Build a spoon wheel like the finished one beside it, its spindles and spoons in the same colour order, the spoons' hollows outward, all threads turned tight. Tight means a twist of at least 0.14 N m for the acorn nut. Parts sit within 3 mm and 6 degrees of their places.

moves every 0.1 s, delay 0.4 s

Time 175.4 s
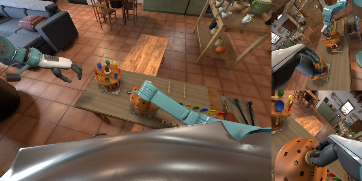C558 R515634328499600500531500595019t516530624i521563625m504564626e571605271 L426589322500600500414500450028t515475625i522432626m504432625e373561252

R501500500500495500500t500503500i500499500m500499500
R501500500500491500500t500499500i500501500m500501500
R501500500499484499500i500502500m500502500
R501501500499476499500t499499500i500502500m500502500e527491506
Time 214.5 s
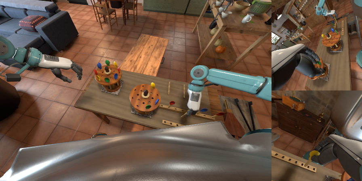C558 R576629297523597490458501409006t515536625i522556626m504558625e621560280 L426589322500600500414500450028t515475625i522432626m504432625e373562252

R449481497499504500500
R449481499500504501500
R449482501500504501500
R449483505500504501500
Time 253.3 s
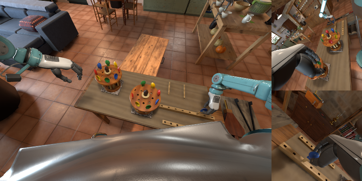C558 R621657310500600500476500403024t515527625i521566626m504566626e618563283 L426589322500600500414500450028t515475625i522432626m504432625e373562252

hold
R499501499t500507500i500494500m500494500
Rt500506500i500494500m500494500
Rt500506500i500494500m500494500
Rt500502499i500493499m500494499
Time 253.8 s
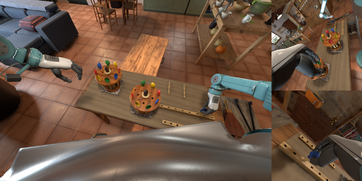C558 R620658310500600500476500403018t515530625i521563626m504563626e617564283 L426589322500600500414500450028t515475625i522432626m504432625e373562252

Rt500505498i500496499m500498499
R500499500t501511496i500495497m500498498
R500487500t502517495i499493497m501497498
R500475501t501516495i499492497
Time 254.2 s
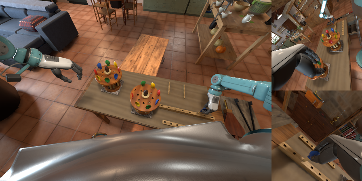C558 R620658310500600500476500403007t515535626i521557626m504557626e617564283 L426589322500600500414500450028t515475625i522432626m504432625e373562252

R500472500i499491497m500495498
R498476501500501501500t501514495
R490479505500504501500
R480480510500508500500e503489501
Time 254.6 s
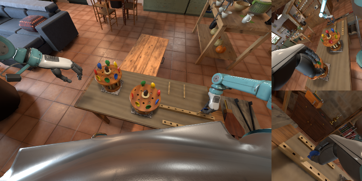C558 R620655310501600500476500403006t515536625i521557626m504557626e618563282 L426589322500600500414500450028t515475625i522432626m504432625e373562252

R469476515500513500500e501490505
R461471518500516500500
R457468519500518501500
R457468519500519501500
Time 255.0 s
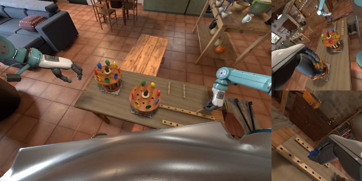C558 R617644311500600501472501404006t515537624i521557626m504557626e622557279 L426589322500600500414500450028t515475625i522432626m504432625e373562252

R457469519499519501500
R456469519499519500500
R455469518500520500500
R454468517500520501500
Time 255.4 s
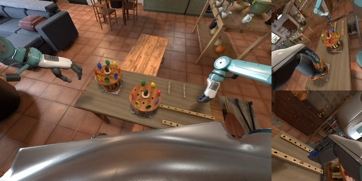C558 R601632319500600501450501413006t515537624i521557626m504557626e623552281 L426589322500600500414500450028t515475625i522432626m504432625e373561252

R455469515500521501500e497492507
R455469514500522501500e497491507
R453470513500523501500e497492507
R452471512500523500500
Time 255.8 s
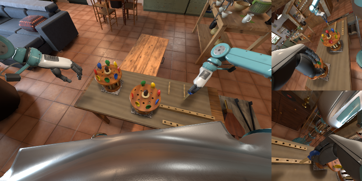C558 R582619326501600500428501431006t515537624i521557626m504557626e622550284 L426589322500600500414500450028t515475625i522432626m504432625e373561252

R452472511500524500500
R451473510500525501500
R449479509500525501500
R447487508500526501500
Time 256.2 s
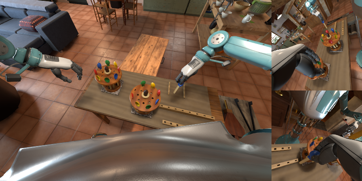C558 R562606332500600500410500457005t515537624i521557626m504557626e620547287 L426589322500600500414500450028t515475625i522432626m504432625e373561252

R445499507500526501500
R445510506500526501500e479502521
R446517506500526501500
R447519506500526500500
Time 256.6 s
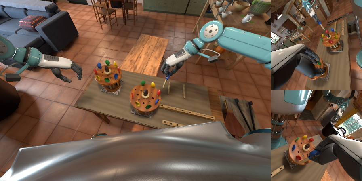C558 R541595337500600501400501491005t515537624i521557626m504557626e617545292 L426589322500600500414500450028t515475625i522432626m504432625e373561252

R448521506500525500500
R451521506501524501500
R462519505501521501500
R476514503501515500500
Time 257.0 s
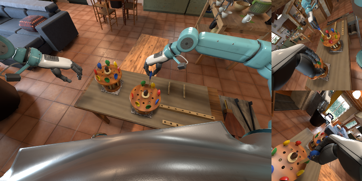C558 R518599339500600500404500529005t515537624i521557626m504557626e607546301 L426589322500600500414500450028t515475625i522432626m504432625e373561252

R489508502501508500500
hold
R501502500500501500500
R501501500
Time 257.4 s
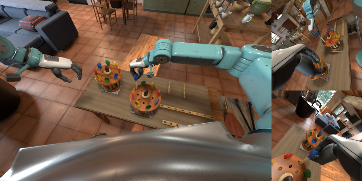C558 R499607341499600500418499557005t515537624i521557626m504557626e592553310 L426589322500600500414500450028t515475625i522432626m504432625e373561252

hold
hold
R501503500
R501506500
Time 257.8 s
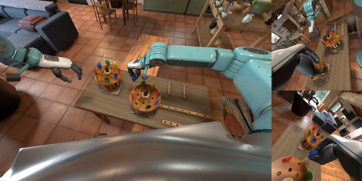C558 R498608341499600501421499561005t515537624i521557626m504557626e588555311 L426589322500600500414500450028t515475625i522432626m504432625e373561252

R501506500
R500505500
R500507500
R501509499
R501506500
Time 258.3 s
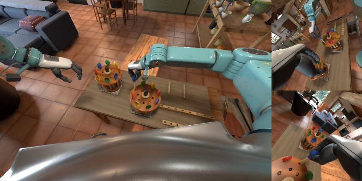C558 R498610341499600501421499561005t515537624i521557626m504557626e589556310 L426589322500600500414500450028t515475625i522432626m504432625e373561252

Rt500513495
hold
hold
R500507499500499501500
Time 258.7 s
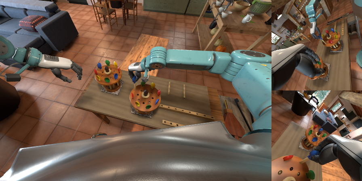C558 R498613341500600501421499561005t515537624i521557626m504557626e589557310 L426589322500600500414500450028t515475625i522432626m504432625e373561252

R501516499
R502526500500499501500
R501531500e499512496
R501533499
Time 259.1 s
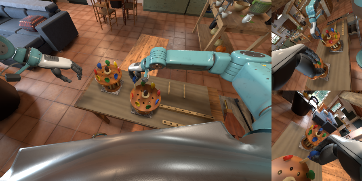C558 R498613341499600501421499561006t515536624i521557626m504557626e589558310 L426589322500600500414500450028t515475625i522432626m504432625e373561252

R500532500
R500526500
R500518500
R500511500
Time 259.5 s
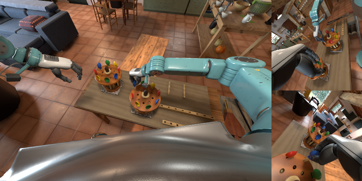C558 R499624341498600501420498560006t515536624i521557626m504557626e589562308 L426589322500600500414500450028t515475625i522432626m504432625e373561252

R500506500
R500502500
hold
hold
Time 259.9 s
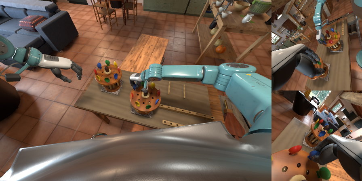C558 R499634341498600501420498560006t515536624i521557626m504557626e587567306 L426589322500600500414500450028t515475625i522432626m504432625e373561252

Rt501507498i500495498m500497498
R501499500t501500500i500499500m500499500
Rt500499500i500501500m500501500
R500497500t500499500i500502500m500502500
R500488500t500499500i500502500m500503500
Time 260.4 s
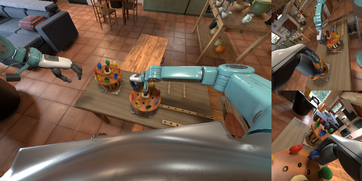C558 R499635341498600501420498560006t515536624i521557626m504557626e586568306 L426589322500600500414500450028t515475625i522432626m504432625e373561252

R500479500t500498500i500503500m500503500
R500479499t500492500i500508500m500508500
R500483495500498500500t500488500i500512500m500512500
R500483485500495500500
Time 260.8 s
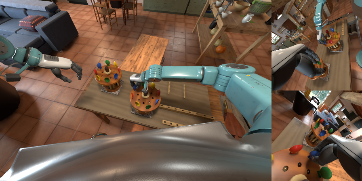C558 R499634341498600501420498560010t515534625i521559626m503559626e587568306 L426589322500600500414500450028t515475625i522432626m504432625e373561252

R501481473500492500500m501505500e511487500
R502479462499488499500e513486499
R503477456499486499500e513487498
R503478452499485499500e512490497
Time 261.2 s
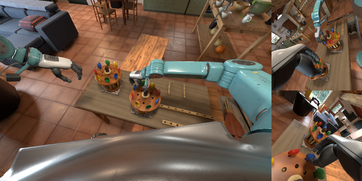C558 R499626340498600501419498558029t515525625i521568626m503569626e589564307 L426589322500600500414500450028t515475625i522432626m504432625e373561252

R503481450499484499500e510490498
R502482450499483499500e506490500
R501483452499483499500e503491502
R501486460499486499500
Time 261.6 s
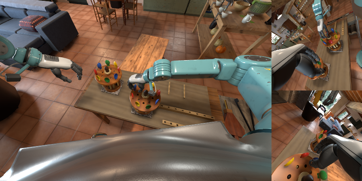C558 R500617323498600501410498543035t515522625i521572626m504572626e594559307 L426589322500600500414500450028t515475625i522432626m504432625e373561252

R501490471499490499500
R500494485
R500498495
hold
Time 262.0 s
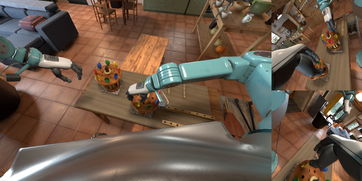C558 R501609303500600500402500521035t515521625i521572626m504572626e597555306 L426589322500600500414500450028t515475625i522432626m504432625e373561252

hold
hold
hold
hold
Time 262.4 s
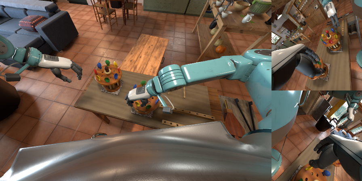C558 R501607297500600499401500515035t515521625i521572626m504572626e596554307 L426589322500600500414500450028t515475625i522432626m504432625e373561252

hold
hold
hold
hold
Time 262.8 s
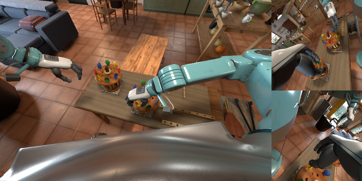C558 R501607297500600499401500515035t515521625i521572626m504572626e596554307 L426589322500600500414500450028t515475625i522432626m504432625e373561252

hold
hold
hold
hold
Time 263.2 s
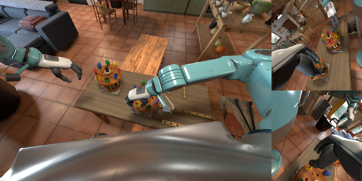C558 R501607297500600499401500515035t515521625i521572626m504572626e596554307 L426589322500600500414500450028t515475625i522432626m504432625e373561252

done
